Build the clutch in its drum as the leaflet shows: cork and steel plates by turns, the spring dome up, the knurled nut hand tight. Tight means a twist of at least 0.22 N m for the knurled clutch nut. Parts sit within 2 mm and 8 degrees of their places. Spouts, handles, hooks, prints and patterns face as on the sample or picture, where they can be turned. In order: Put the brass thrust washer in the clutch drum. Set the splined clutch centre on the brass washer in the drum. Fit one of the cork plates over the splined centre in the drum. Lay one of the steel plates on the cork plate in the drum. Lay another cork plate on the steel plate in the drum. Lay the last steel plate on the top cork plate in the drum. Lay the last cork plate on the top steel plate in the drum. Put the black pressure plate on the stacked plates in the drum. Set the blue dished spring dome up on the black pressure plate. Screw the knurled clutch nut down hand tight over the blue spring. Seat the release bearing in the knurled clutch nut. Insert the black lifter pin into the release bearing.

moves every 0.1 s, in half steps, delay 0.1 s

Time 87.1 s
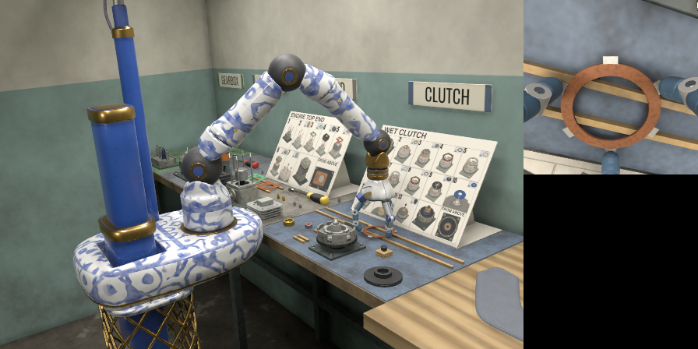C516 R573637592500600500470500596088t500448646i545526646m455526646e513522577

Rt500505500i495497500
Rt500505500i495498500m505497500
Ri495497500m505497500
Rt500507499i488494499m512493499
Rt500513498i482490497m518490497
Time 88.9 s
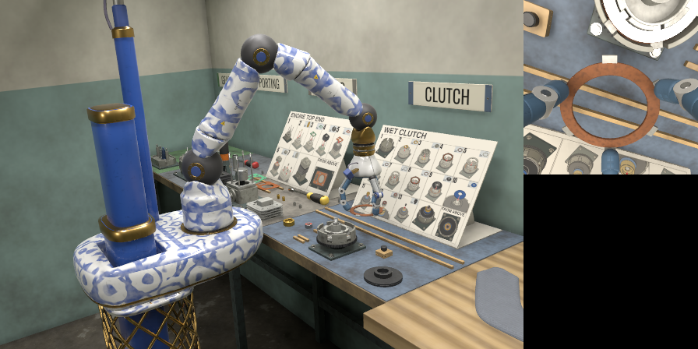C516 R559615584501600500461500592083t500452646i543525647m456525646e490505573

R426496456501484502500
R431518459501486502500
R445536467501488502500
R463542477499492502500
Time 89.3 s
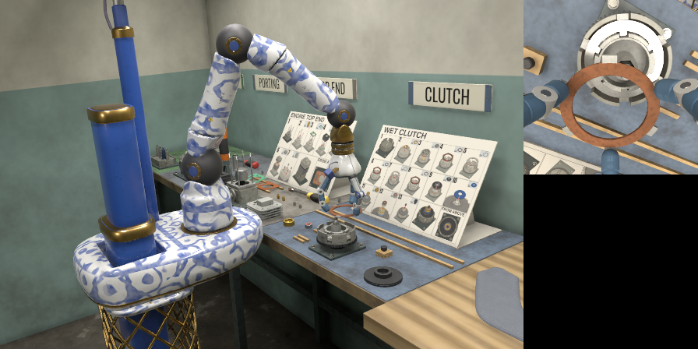C516 R543617574501600500450500586083t500452646i543525647m456525646e480501572

R480534487499496502500
R490520494
hold
hold
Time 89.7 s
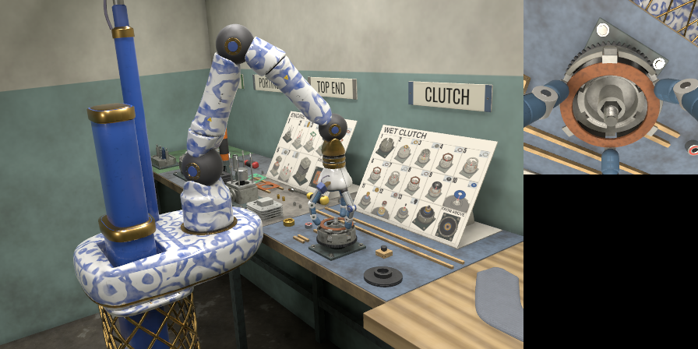C516 R540622572500600500448500586083t500452646i543525647m456525646e482502571

R500500500
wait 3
R501502502
R499506502
R498508501
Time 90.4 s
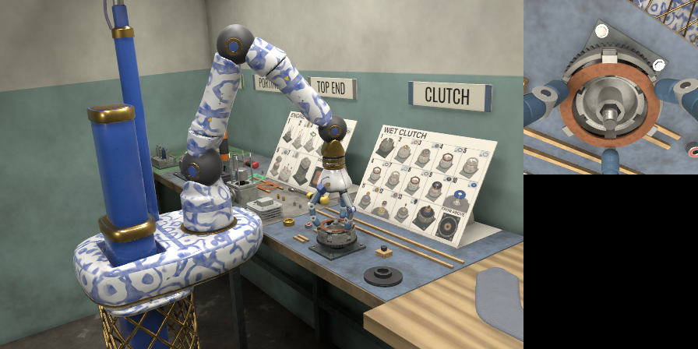C516 R539622572500600500448500586083t500452646i543525647m456525646e482502571

R500510500
R500512500
R500512500
R500510500
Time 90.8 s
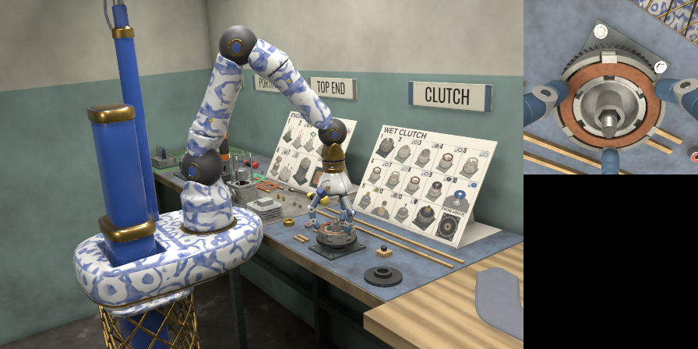C516 R539625572500600500448500586083t500451646i543525647m457525646e484503570

R500506500
hold
hold
R500500500
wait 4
Rt500509499i486493498m514493498
Rt500501500i496498500m504498500
Rt500495500i502502500m497502500
Rt500494500i503503500m496503500
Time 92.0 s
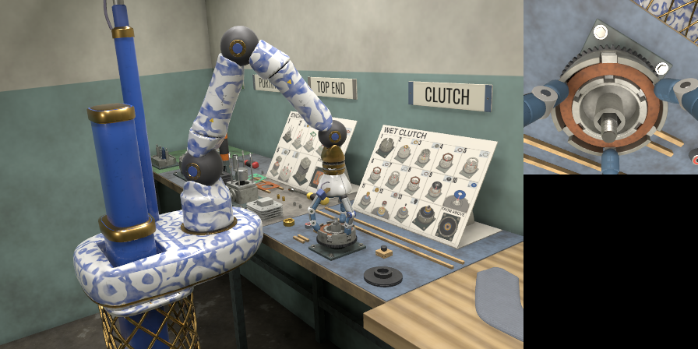C516 R539625572500600500448500586083t500451646i544524647m457524646e485503570

Rt500494500i504504500
Rt500496500m496503500
Rt500497500i503503500m497503500
R500498500m499501500
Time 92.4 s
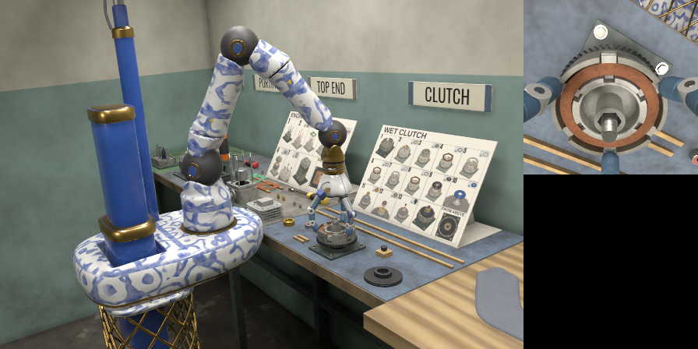C516 R539625572500600500448500586094t500445646i548528647m452527646e485503570

R500492500t500500501i500501500m501500500
R500484500t500504500i498498500m503498500
R503472495t500510500i493495500m507496500
R506466486500502500500t500511500i490493500m511494500
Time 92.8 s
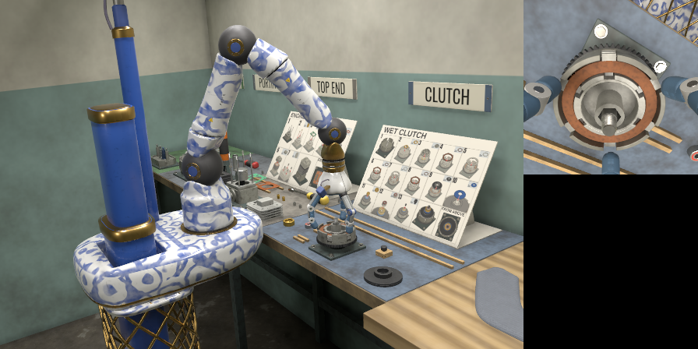C516 R540621571500600500448500586086t500450647i545526647m456526646e482502571

R516476467500506500500t500510500i490494500m511494500
R524490444500510500500t500511500i490494500m510494500
R533498424500512500500t500511500i490494500m509494500
R538500413500514500500t500505499i493496499m506496499
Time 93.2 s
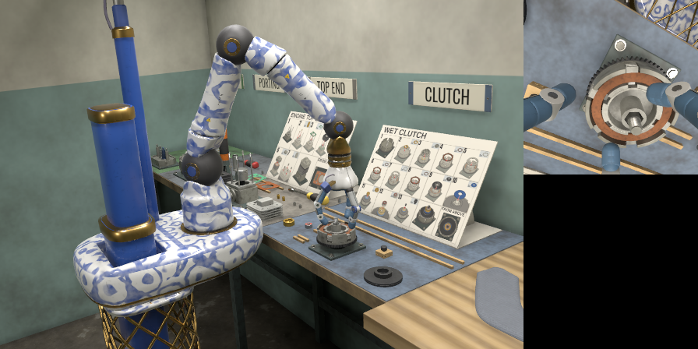C516 R545619561500600500454500589062t500462647i534520647m466519647e483503567

R541500408500514500500t500501500i499500500m501499500
R542504405500514500500t500501500i499500500m501500500
R541516408498516499500t500507499i493496499m506497499
R539532410498516499500t500502500i498499500m501499500
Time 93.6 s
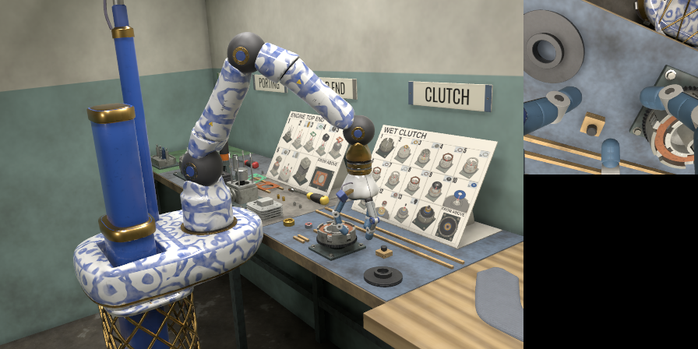C516 R555621538500600500466499594050t500467646i529517646m471517646e491509558

R536548420498512499500t500503499i496498499m504498499
R529558432498510499500t500498501i502501501m499501501
R518546460499506498500
R509528481499504498500
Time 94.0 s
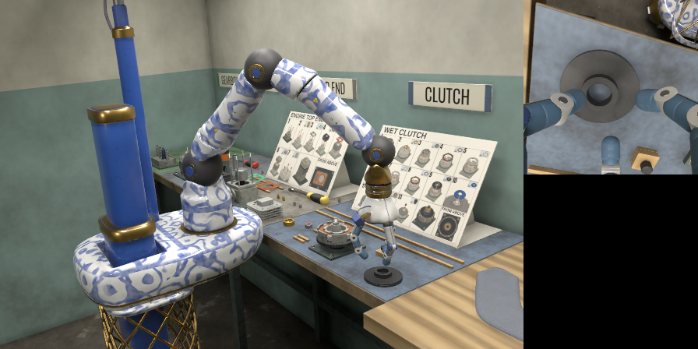C516 R560631526500600501472499596052t500466647i529517647m471517647e500519549

R502512493
hold
hold
hold
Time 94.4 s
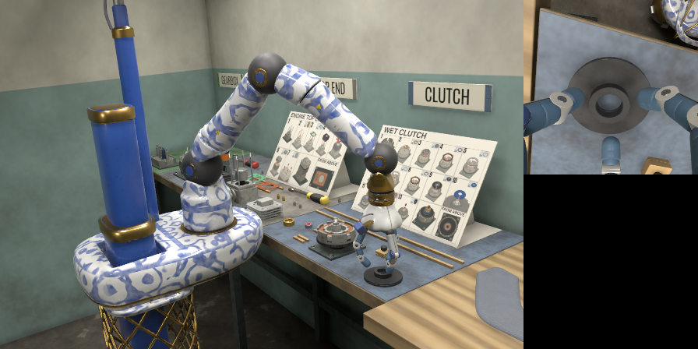C516 R560632525500600500472500596052t500466647i529517647m471517647e501520548

R502506501
R502512499
R502518499
R500520500
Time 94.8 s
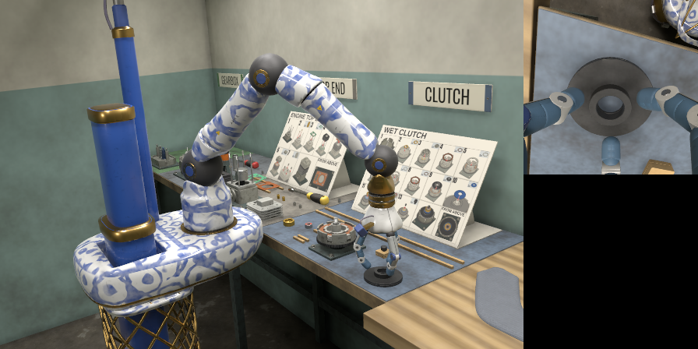C516 R561635525500600500472500596052t500466647i529517647m471517647e502521548

R500518500
R500512500
R500506500
hold
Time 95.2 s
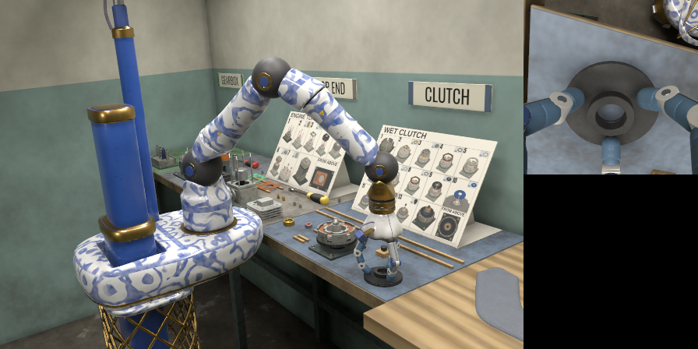C516 R561637525500600500472500596052t500466647i530517647m471517647e503522547

Rt500506500i495497500m504497500
hold
Rt500506500m504497500
Rt500506500i495497500m504497500
Ri495497500m504498500
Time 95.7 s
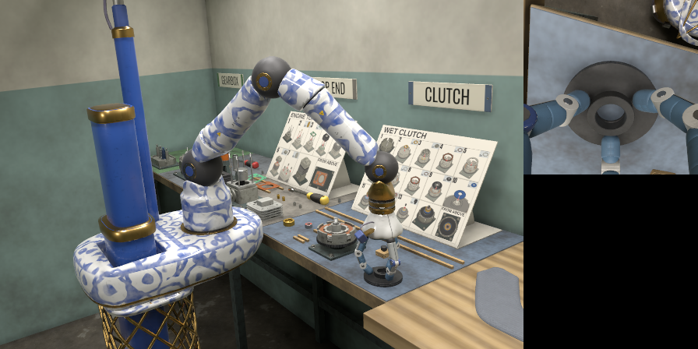C516 R561637525500600500472500596041t500473647i525514647m475514647e503522547

Rt500501500i498499500m502499500
Rt500506497i493496497m508496497
Rt500512494i486492493m515491493
Rt500516493i482490491m518489491
Ri481489491m519489491
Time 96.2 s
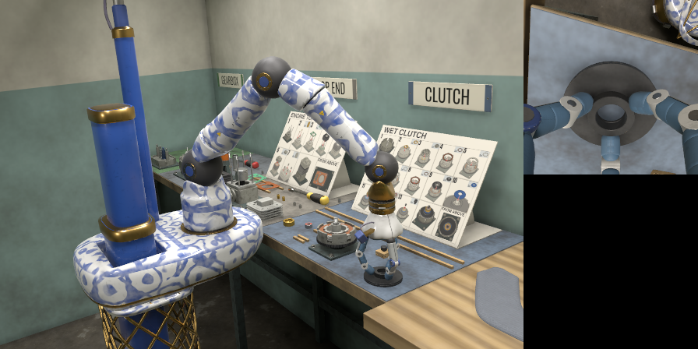C516 R561637525500600500472500596035t500475646i522513646m477513646e503522547

Rt500515494
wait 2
R500498500
R500492500
R501476502
R499458504
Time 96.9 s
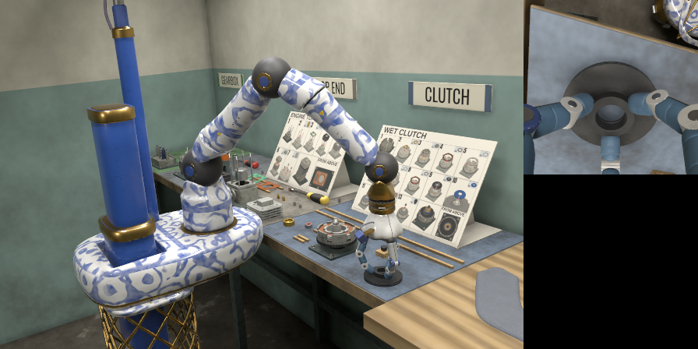C516 R561636525500600500472500596035t500475646i522513646m477513646e502521548

R494438514
R487426527
R479422545
R473424561
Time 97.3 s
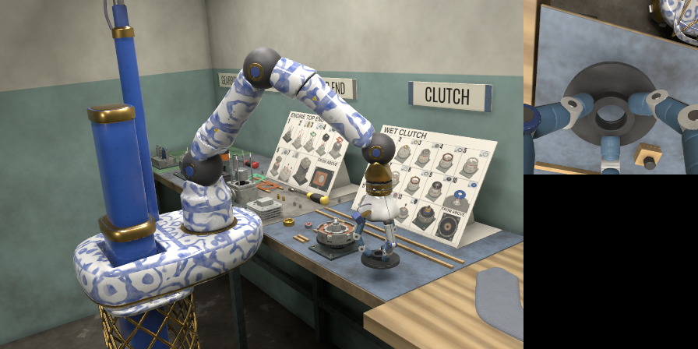C516 R559622530501600500472500596035t500475646i522513646m477513646e494512554

R470438571
R467454576
R467472576
R467486576
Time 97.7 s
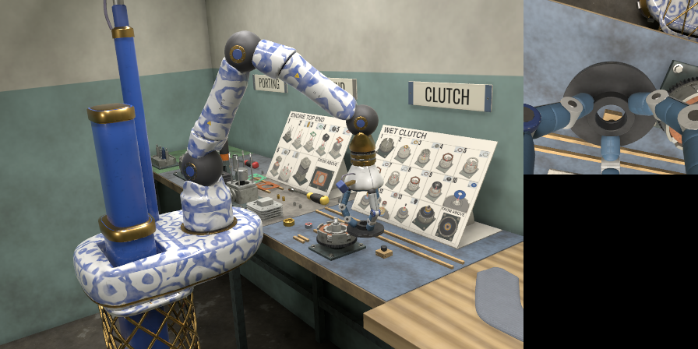C516 R552611545501600500472501596035t500475646i522513646m477513646e484504564

R465496576
R465500576
R468502573
R471504566
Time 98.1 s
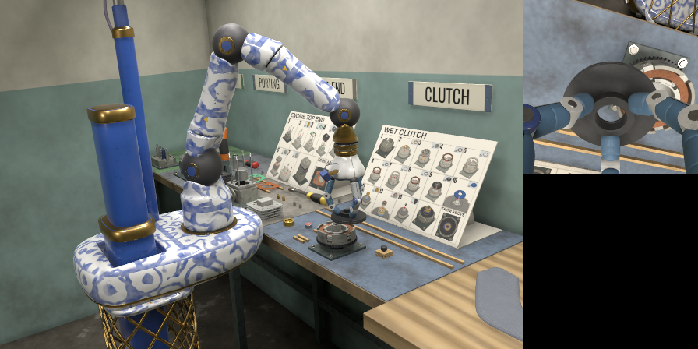C516 R544610561501600499472501596035t500475646i522513646m477513646e478500571

R477510550
R485512535
R491510521
R496506507
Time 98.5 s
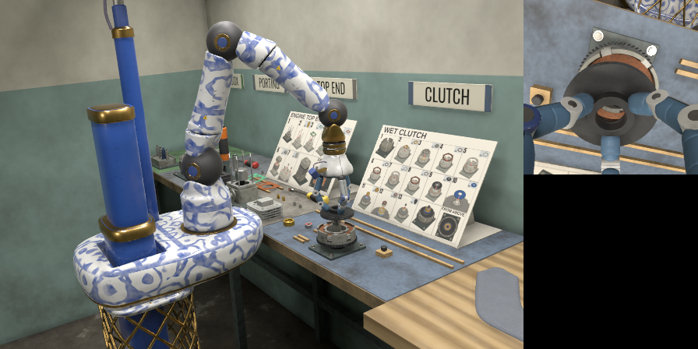C516 R540612571500600500472500596035t500475646i522513646m477513646e476500574

hold
R500500500
hold
hold
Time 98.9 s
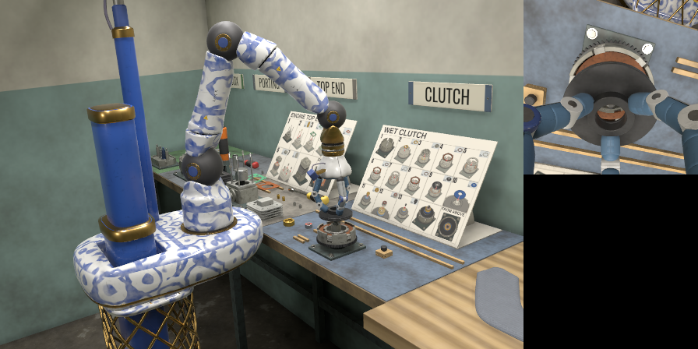C516 R540613572500600500472500596035t500475646i522513646m477513646e476500574

Ri482489491m518488491
R500500500
R500502500
R500506500
R500508500
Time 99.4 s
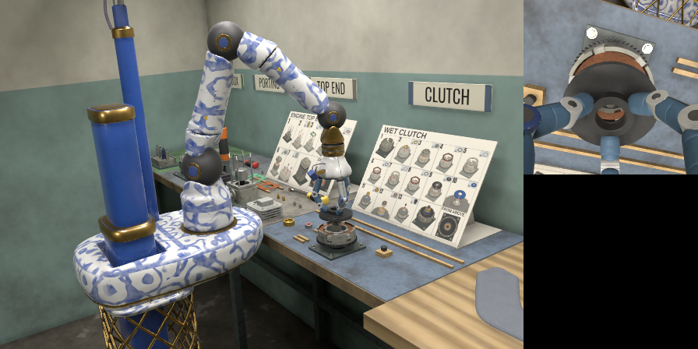C516 R540614572500600500472500596035t500475646i522513646m477512646e477500574

R500510500
R500510500
R500510500
R500510500
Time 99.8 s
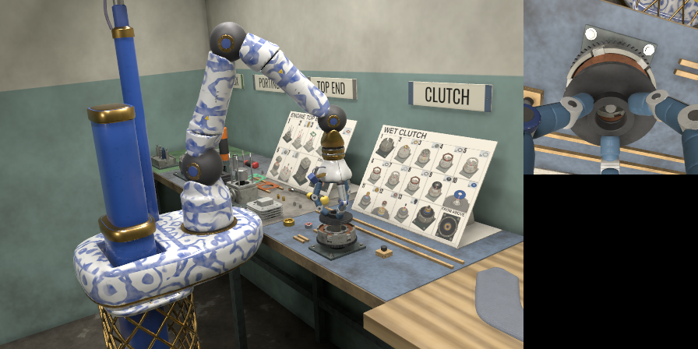C516 R540616572500600500472500596035t500475646i522513646m477512646e478500573

R500510500
R500510500
R500510500
R500510500
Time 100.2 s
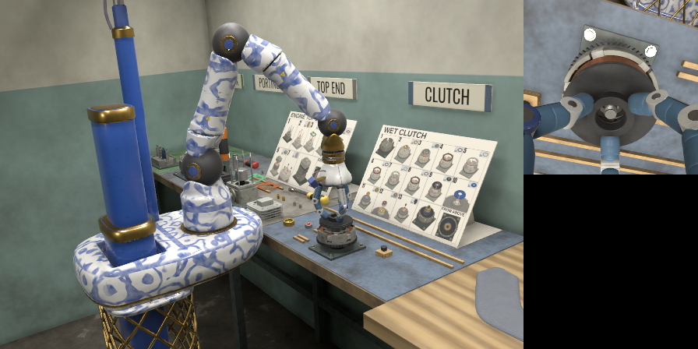C516 R540619572500600500472500596035t500475646i522513646m477512646e480501573

R500510500
R500510500
R500510500
R498510501
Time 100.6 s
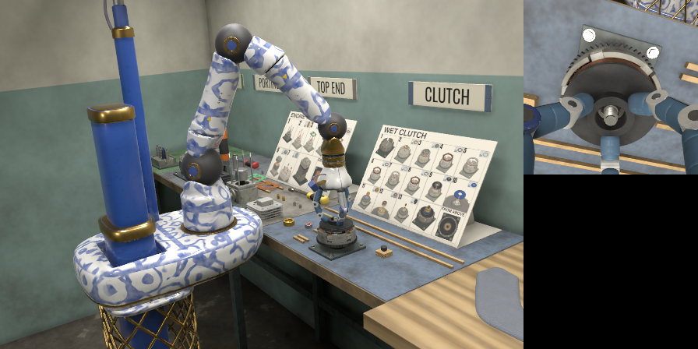C516 R540621572500600500472500596035t500475646i522513646m477512646e481502572

R498510501
R500510500
R500508500
R500504500
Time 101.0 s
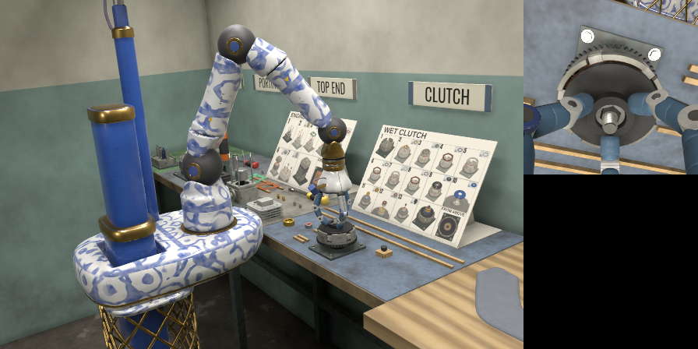C516 R540623572500600500472500596035t500475646i522513646m477512646e483502572

R500498500
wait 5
R500500500t500509497i490493496m511494496
Rt500501500i499499500m501499500
Rt500499500i501500500m499500500
Rt500499500i501501500m499501500
Rt500498500i501501500m498501500
Rt500498500i502501500m498501500
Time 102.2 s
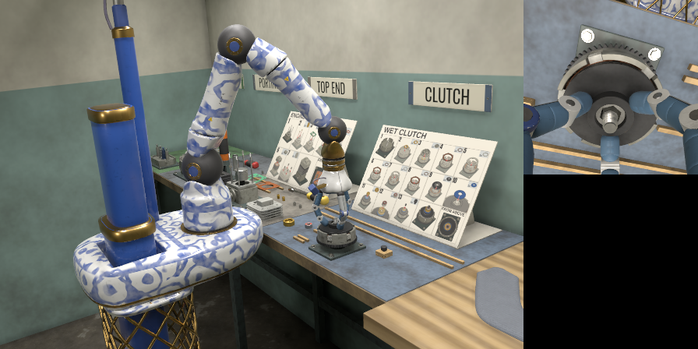C516 R540623572500600500472500596040t500472647i524514646m475514646e483502572

Rt500494500i505503500m496503500
Rt500494500i505503500m495503500
hold
Rt500498500i503502500m496503500
R500496500m498502501
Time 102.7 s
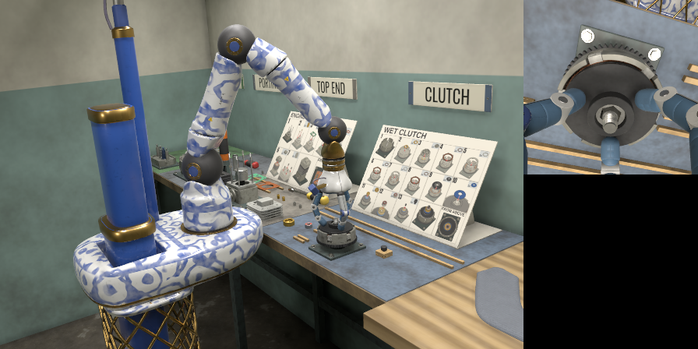C516 R540623572500600500472500596052t500466647i529517646m470517646e483502572

R500488500m500501501
R500472500t500505500i497498500m506497500
R501454504m506497500
R501452520t500505500
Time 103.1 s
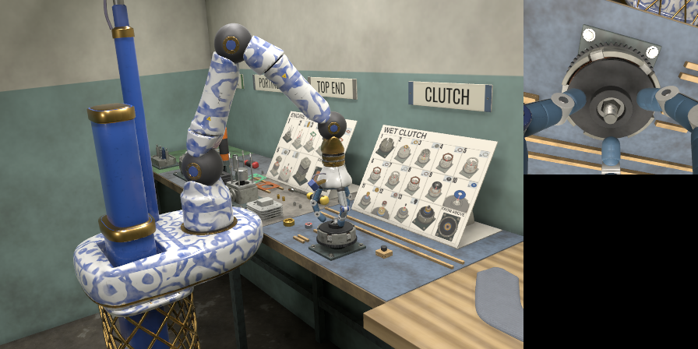C516 R540616573500600500472500596045t500471646i527516646m474515647e479501573

R506466544t500505500i496498500m504497500
R509482568500502500500m503498500
R510494589i496498500m503498500
R512500603t500502499m503498499
